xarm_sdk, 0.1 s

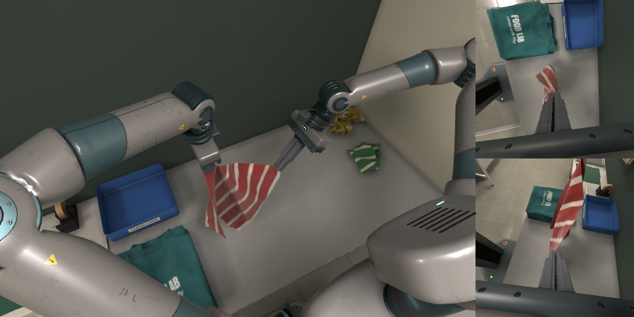R 497 -60 407, 0 56 -83, 100 4 3, 2. L 520 157 505, 15 -5 -99, 99 1 15, 2. Base. Camera 73 249 1119, 56 -23 -79, -42 -91 -4
right.set_servo_cartesian([497.3, -60.4, 407.1, 178.0, -33.7, 93.3])
right.set_gripper_position(12)
left.set_servo_cartesian([519.6, 156.8, 505.2, 171.2, 3.2, 90.1])
left.set_gripper_position(13)
base.move(0.0, 0.0, 0.0)

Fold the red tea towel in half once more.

right.set_servo_cartesian([496.4, -63.9, 419.0, 175.8, -24.6, 92.9])
right.set_gripper_position(0)
left.set_servo_cartesian([512.8, 166.9, 488.8, 170.8, 2.3, 90.0])
left.set_gripper_position(0)
